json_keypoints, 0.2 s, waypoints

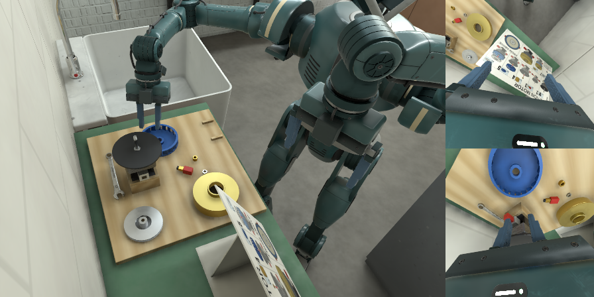R 460 -347 149, 26 21 -94, -64 77 0, 34. L 470 134 413, 0 0 -100, 0 100 0, 110. Base. Camera 866 233 839, -52 -40 -75, -66 74 6
{"right": {"points": [429.0, -372.7, 262.5, 477.5, -367.9, 149.6, 443.3, -326.6, 149.4]}, "left": {"points": [470.1, 134.0, 532.8, 470.1, 198.9, 412.8, 470.3, 68.9, 412.9]}, "base": [0.0, 0.0, 0.000]}

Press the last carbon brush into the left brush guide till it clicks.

{"right": {"points": [403.1, -328.2, 253.5, 450.0, -341.6, 140.6, 433.3, -290.6, 140.4]}, "left": {"points": [470.4, 134.1, 532.7, 470.4, 199.0, 412.6, 470.6, 69.0, 412.7]}}
